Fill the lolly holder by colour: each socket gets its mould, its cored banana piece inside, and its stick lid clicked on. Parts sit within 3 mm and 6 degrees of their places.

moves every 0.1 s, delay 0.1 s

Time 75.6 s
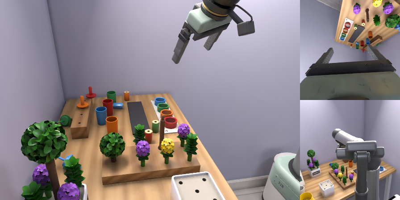C525 R527532390480584551420517442110e629484368

hold
B500496500
B500486500
B500473500
B500461500
B499451500
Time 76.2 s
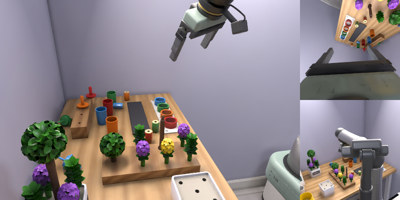C525 R525532400480583551420517442110e627484379

B499444500
B500439500
B500439500
B500442500
B499447499
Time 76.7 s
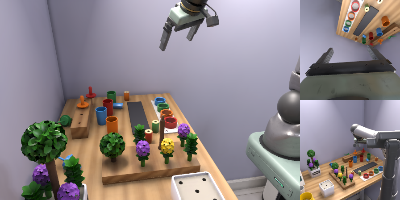C525 R519532435480584551420517442110e621484411

B499455499
B500465500
B500478500
B500491500
hold
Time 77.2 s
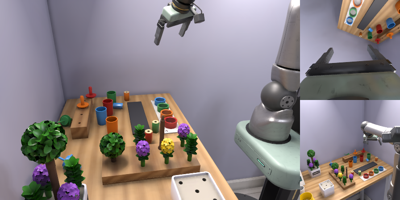C525 R517532449481584551420517442110e618484427

hold
hold
hold
R493509495496507505460
R485518490491514510460
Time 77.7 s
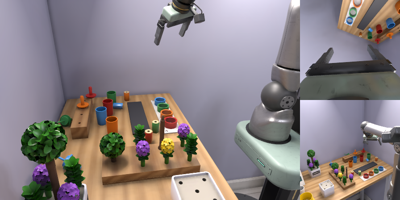C525 R515535447480585549415510448094e618484427

R478525486487518513460
R476529484485522515488
R474531483484524515500
R474531482483525515500
R475530483483525514500
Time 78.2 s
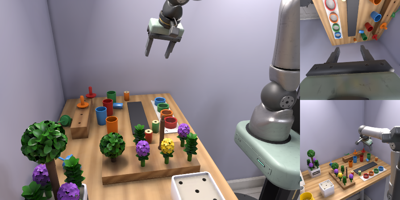C525 R502550439474590535403478486066e607485427

R474530483483525512500
R474530482482525511500
R474530482482525511500
R475530482482525510500
R474530482481525509500
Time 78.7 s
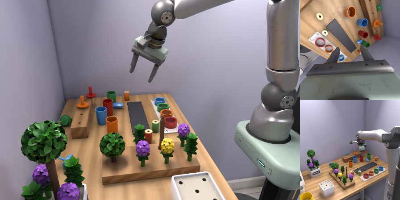C525 R488566429468593518417463542066e594488426

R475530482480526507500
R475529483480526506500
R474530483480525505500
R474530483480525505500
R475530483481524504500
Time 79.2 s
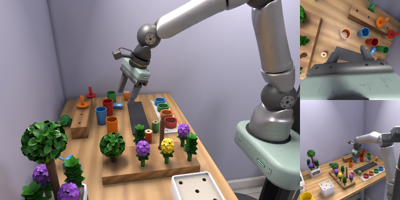C525 R474583420462592500454481587066e579493425

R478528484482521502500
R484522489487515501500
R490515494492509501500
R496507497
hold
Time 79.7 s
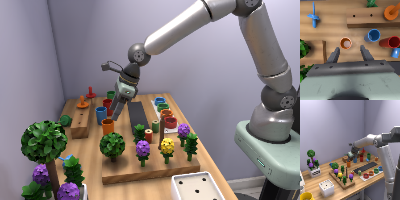C525 R466594414458590491478500597066e570498425

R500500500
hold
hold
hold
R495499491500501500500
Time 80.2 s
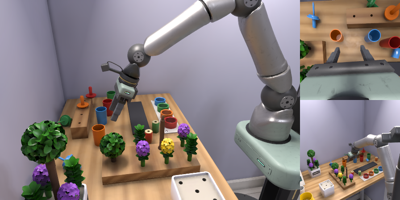C525 R466594414458590491477500597066e570498425

R489497481500503500500
R484498473500503501500
R482498472499503501500
R486501478500503500500
R491503487500502501500
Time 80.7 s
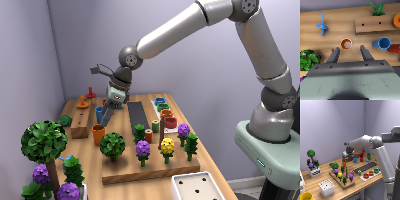C525 R458593402457590493483500598066e565502417

R496502494
hold
R500500499500500500500
hold
R499502500
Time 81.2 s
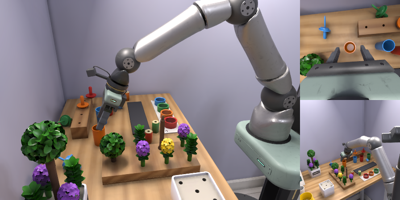C525 R457594400457590493483500599066e564503416

R498510500
R496518499
R496520499
R497516499
R499509500
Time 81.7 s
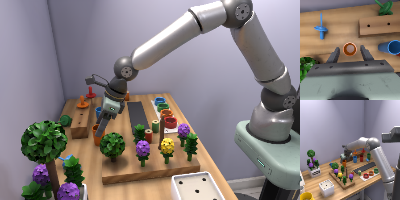C525 R455602400457590493483500599066e560506416

hold
hold
R500500499500500500472
hold
hold
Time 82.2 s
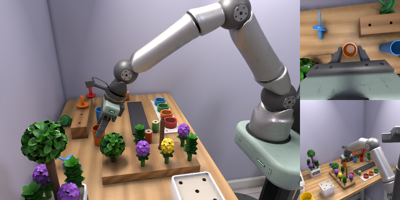C525 R455602400457590493483500599042e559507416

hold
hold
R500500501500500500495
hold
R500500500
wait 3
R504490503
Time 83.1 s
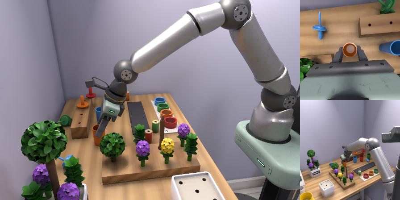C525 R455602400457590493483500599042e559507416

R510481507500502500500
R524479517500504500500
R536485525500505499500
R542489531500506499500
R543493531500507499500
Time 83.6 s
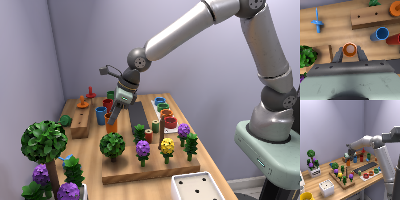C525 R470594410456590496491500600042e574496420

R544495531500507499500
R544495532501507500500
R544496532501506500500
R544496531500506499500
R544497532500507499500
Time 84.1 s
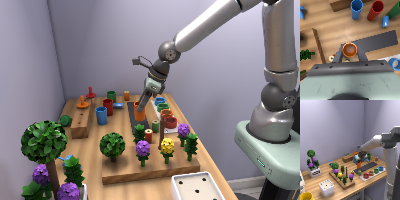C525 R497591429456590502505500600042e595487425

R543497531500507500500
R541498529500506500500
R537500527500506500500
R526502520500504500500
R517504512500503499500
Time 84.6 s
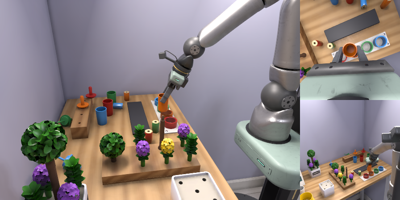C525 R515590443456590506514501599042e613484429

R508504505
hold
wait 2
R500500500
R500502500
R500509500
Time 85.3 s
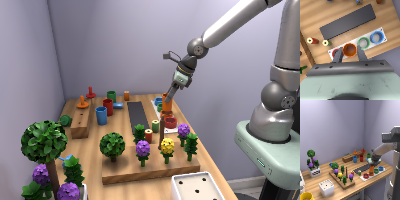C525 R517592444457590507516500599042e614484429

R499517500
R499520500
R499518500
R500511500
R500505500500500500510
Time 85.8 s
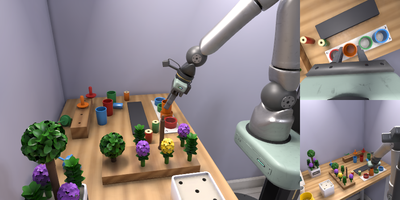C525 R517600444457590507516500599042e606485429

R501502500500500500509
hold
hold
hold
hold
R500488500
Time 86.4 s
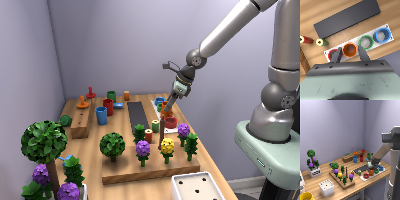C525 R517601444457590507516500599051e606485429

R498478500
R492476501
R482480503500500500515
R469485505
R456492506
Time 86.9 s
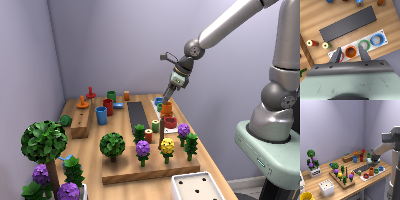C525 R511591445457590507516500599066e607485429

R450498506
R449501507
R450502507500499501500
R449503506
R450502507
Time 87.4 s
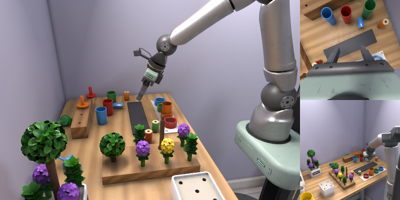C525 R484590448457590506515500599066e583492428

R450503507
R454504506
R459506505
R470506504
R482506503
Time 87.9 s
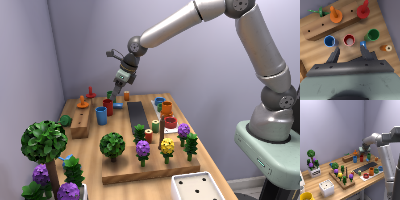C525 R459593452457590506515500599066e563503430

R492503501
hold
hold
hold
hold
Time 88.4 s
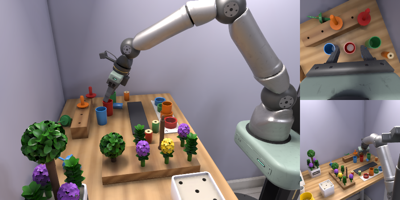C525 R455594452456590506515500599066e562504430

hold
R498510500
R497520500
R496521500
R497515500
R498508500
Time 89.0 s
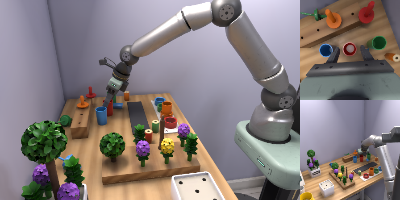C525 R454602452456590506515500599066e558507431

hold
hold
R500500500501500500472
hold
hold
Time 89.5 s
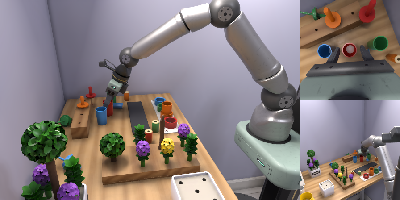C525 R454602452456590507515500599042e557507430

R500500500
hold
R500500500500500500495
R500500500
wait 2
R504491498
R510482496499499500500
R524480492500498500500
R537484487500497500500
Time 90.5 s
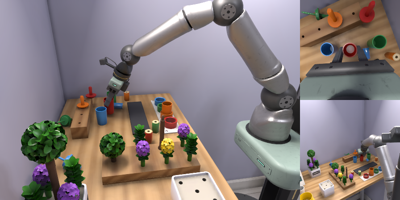C525 R457597451456590506514500599042e564502430

R545488483500497500500
R547493483500497499500
R547495483500497499500
R547495483500497499500
R548496483500497499500
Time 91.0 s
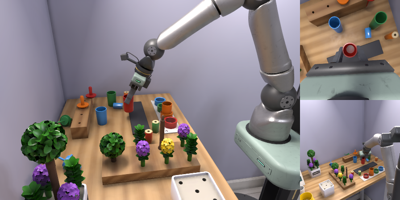C525 R482592442456590504508500600042e586490427

R548496483500497499500
R547496483499497500500
R546497483500497500500
R544498484500498499500
R539500486500498499500
